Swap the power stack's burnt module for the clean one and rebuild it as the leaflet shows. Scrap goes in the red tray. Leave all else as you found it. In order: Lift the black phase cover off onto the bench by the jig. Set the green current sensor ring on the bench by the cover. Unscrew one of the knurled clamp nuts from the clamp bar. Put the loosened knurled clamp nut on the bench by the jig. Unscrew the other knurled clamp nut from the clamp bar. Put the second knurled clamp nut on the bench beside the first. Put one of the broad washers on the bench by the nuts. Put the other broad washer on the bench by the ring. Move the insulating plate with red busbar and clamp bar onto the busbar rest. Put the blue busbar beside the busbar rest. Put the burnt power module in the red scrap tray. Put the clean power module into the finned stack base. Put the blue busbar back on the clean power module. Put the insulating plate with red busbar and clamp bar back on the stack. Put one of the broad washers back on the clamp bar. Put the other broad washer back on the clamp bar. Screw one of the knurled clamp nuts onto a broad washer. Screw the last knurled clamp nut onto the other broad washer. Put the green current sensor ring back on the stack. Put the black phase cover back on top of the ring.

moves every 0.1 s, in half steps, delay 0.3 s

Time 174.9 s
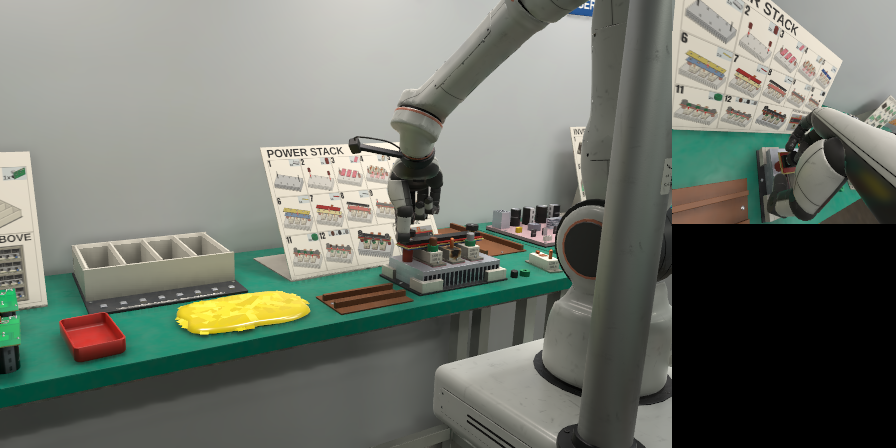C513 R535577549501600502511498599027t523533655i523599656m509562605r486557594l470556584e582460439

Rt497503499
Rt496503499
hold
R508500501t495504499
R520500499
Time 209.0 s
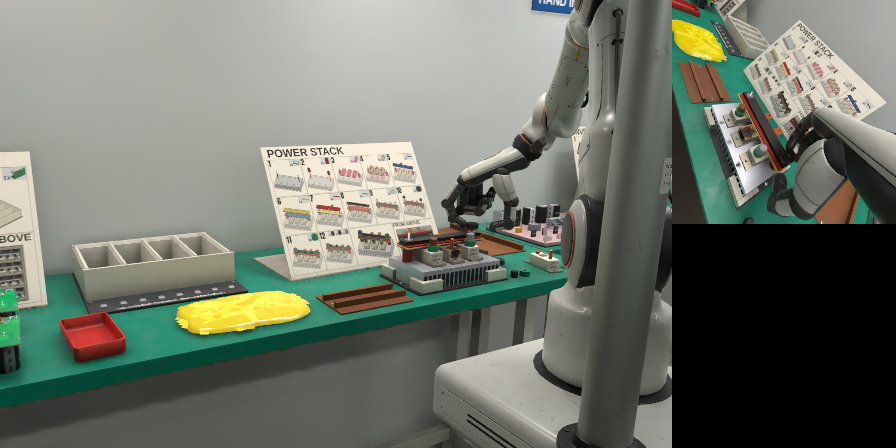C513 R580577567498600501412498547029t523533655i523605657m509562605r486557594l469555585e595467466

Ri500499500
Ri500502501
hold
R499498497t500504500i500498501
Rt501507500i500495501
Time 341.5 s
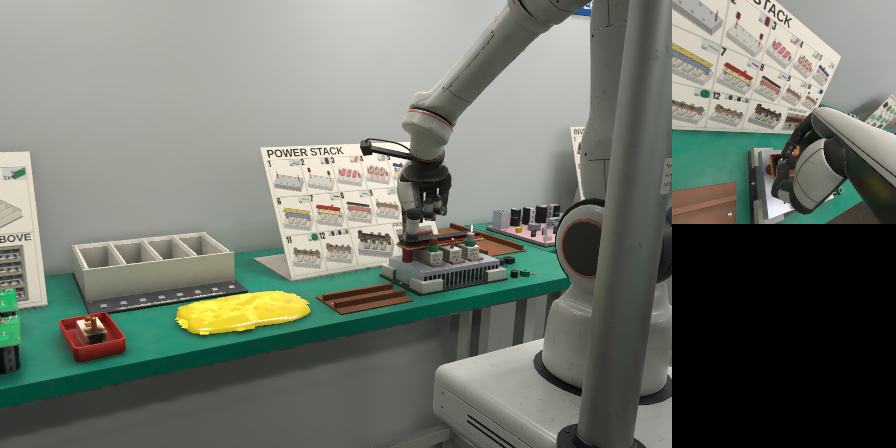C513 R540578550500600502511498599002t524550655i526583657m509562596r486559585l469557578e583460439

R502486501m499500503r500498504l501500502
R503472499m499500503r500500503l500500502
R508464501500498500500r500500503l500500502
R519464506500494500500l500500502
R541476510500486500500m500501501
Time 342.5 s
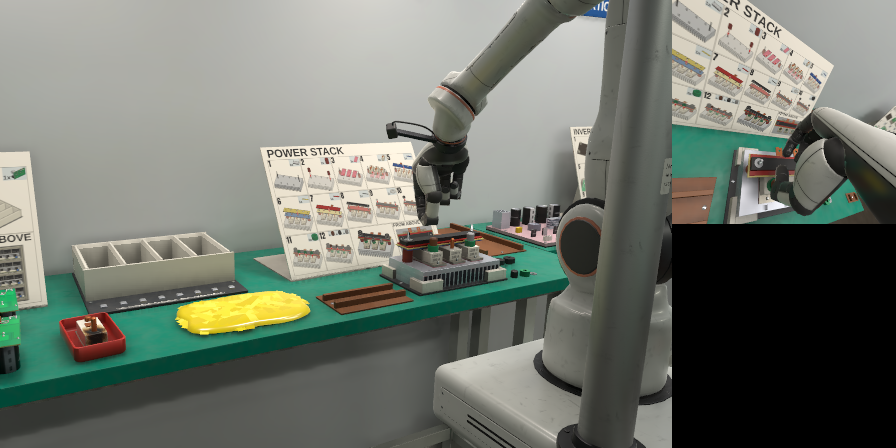C513 R550570553500600502498498600006t524547655i525587657m509562605r486557594l470555584e587460433

R549500511500484500500
R552500510500484500500
R550498510500484500500
R547498511500482500500
R551500512500482500500
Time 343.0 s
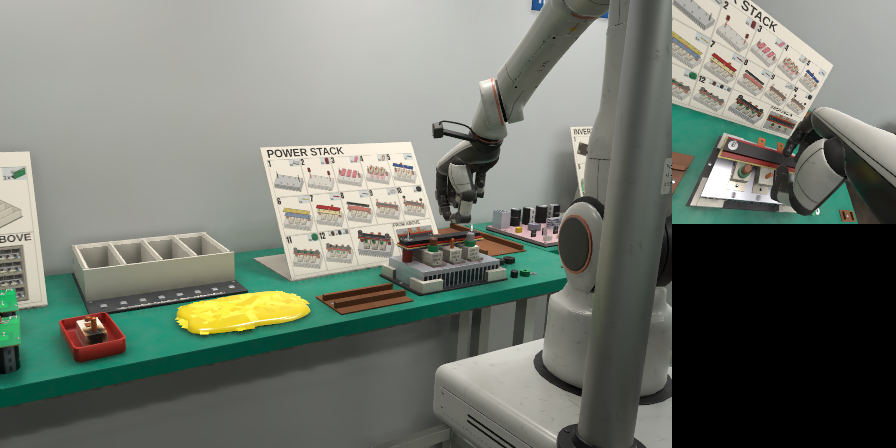C513 R564570556499600502481498598006t524547655i525587657m509562605r486557594l470555585e588460433

R561500514500478500500
R569500517502476501500
R579500519502474501500
R591500522500468500500
R597502522498464499500
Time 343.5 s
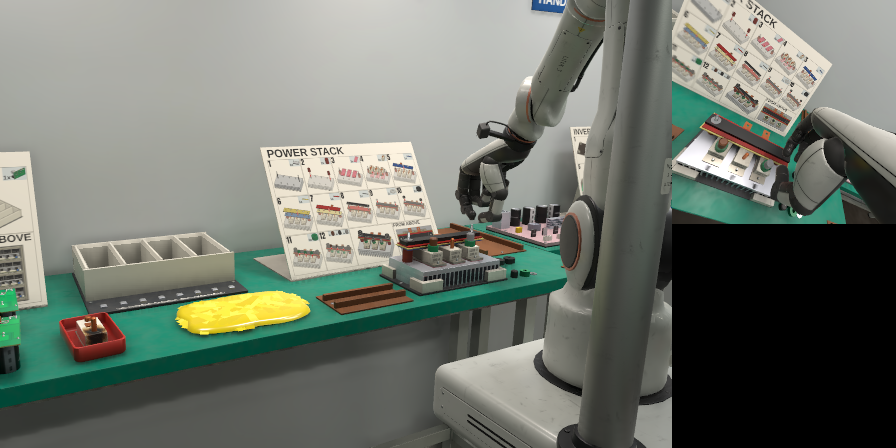C513 R579570560499600502463498593006t524547655i525587657m509562605r486557594l470555585e588460438

R595508521498466499500
R585524519500472500500
R565554516500478500500
R544580509498484499500
R524592503499490497500
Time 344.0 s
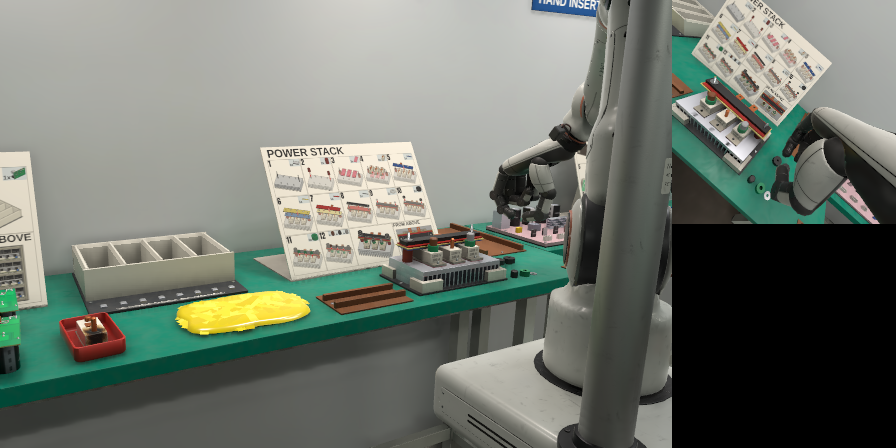C513 R604571566498600502437497578006t524547655i525587657m509562605r486557594l470555585e596463454

R513588501
R503568499
R499540497
R497516497
hold
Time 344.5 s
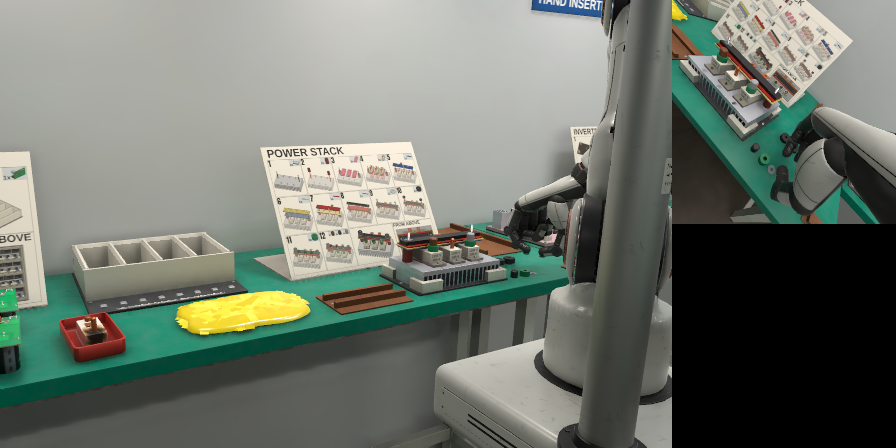C513 R613593568498600501429498570006t524547655i525587657m509562605r486557594l470555585e606471470

hold
hold
hold
hold
hold
R499498497
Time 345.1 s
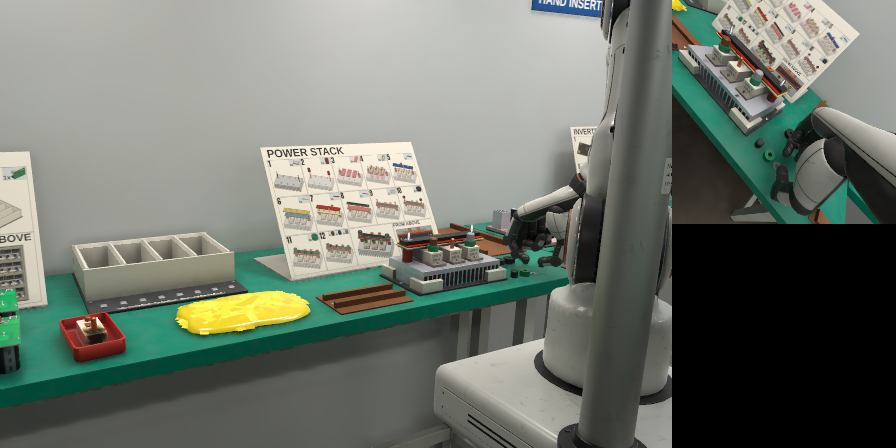C513 R613596568499600501429498570006t524547655i525587657m509562605r486557594l470555585e607472472

hold
hold
R498498499
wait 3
R499506497500492500500
R498516499502486501500
R500520500500486500500
R501518498500490500500
R499514497500494500500
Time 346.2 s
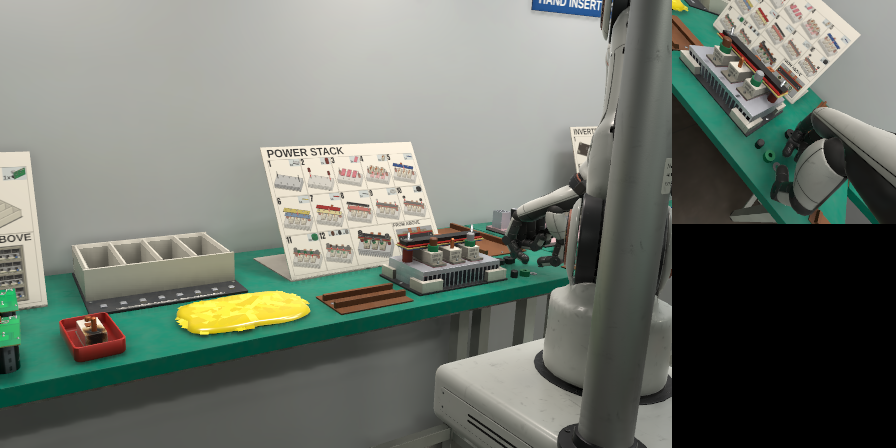C513 R613597568499600501427498569006t524547655i525587657m509562605r486557594l470555585e607473473

R499512497
R498506499
hold
R501502498
hold
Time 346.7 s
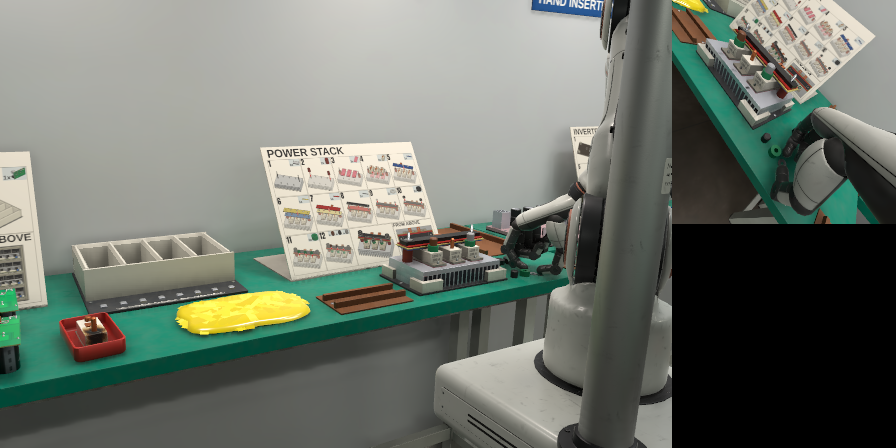C513 R613601568499600501422498562006t524547655i525587656m509562605r486557594l470555585e609475477

R501502498500500500500t500503500i500498501
Rt500505500i500496500
hold
Rt500503500i500496500
Rt500503500i500496501
Rt500499500i500500501
Rt500501498i500498498m500500498r499501497l500501498
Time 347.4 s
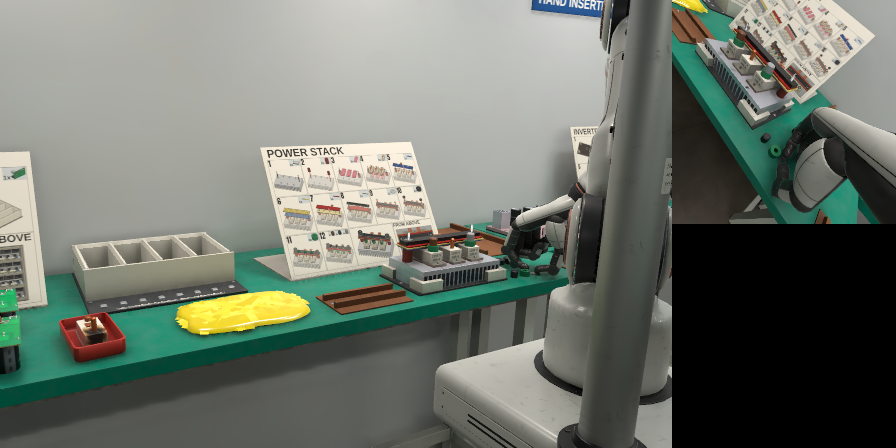C513 R613601569498600501422498562000t524551654i526583656m509562605r486557594l470555585e609476477

Rt501502498m500500495r500500496l501500496
Rt501504499i501496499r500500496l501500496
Rm500500495r500500496l501501496
Rm500500496r500500496l501501496
Ri500496499m500500496r500501496l500501497
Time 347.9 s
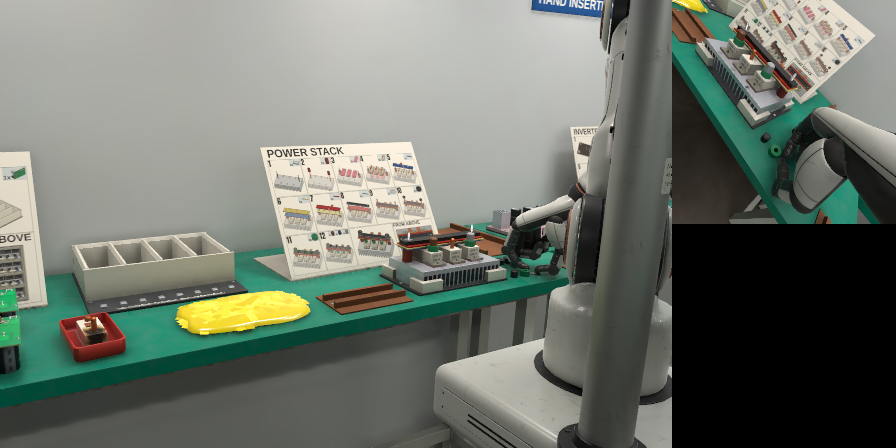C513 R613602569498600501422498562000t524551654i526583655m509562601r486557591l470556582e609476477

Rm500500496r500501496l500501497
Rm500500496r499501497l500501497
R499492497
R499480497m500501498r499502498l500501498
R499458497t500503498l500501499
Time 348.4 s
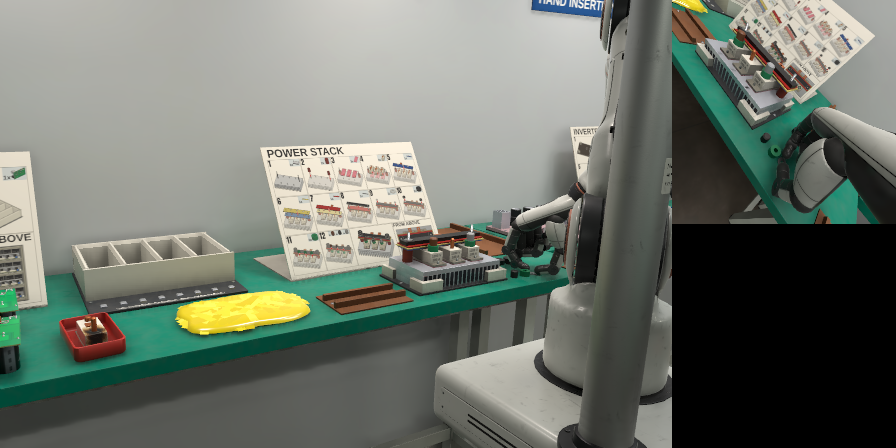C513 R613601569498600501422498563000t524551655i526583656m509562595r486558584l470557576e609476477

R498440499t500502499i500498499m500501501r500502500l500500501
R494420500m500500503r500500502l501499502
R487408499500498500500l501499503
R476404501500496500500m500499503r500499502
R462414504497494501500
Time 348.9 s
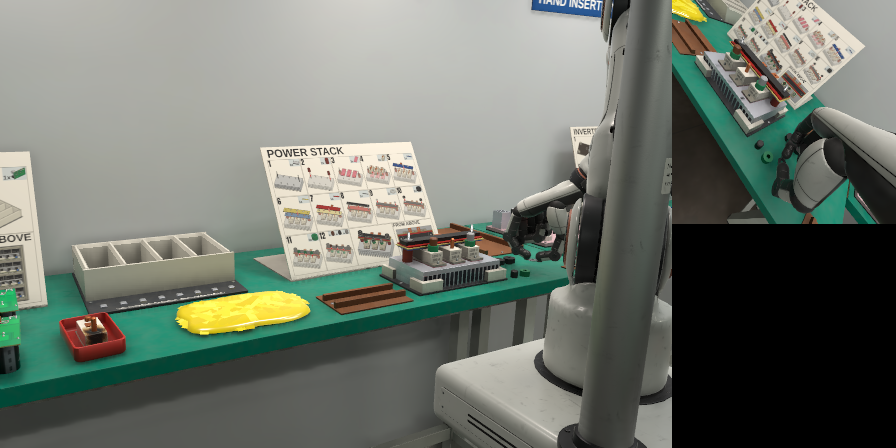C513 R612591568498600502422498563000t524551655i525582657m509563593r486560583l469558575e607473473

R444442505497490501500t500503499i500497499m500500501
R429468506500488500500m500501500
R412488505500486500500t501504498i501496498m500501498r500501499l500500499
R405496505499484502500t501502499i501497499m500500499
R410502504499484502500l501500500
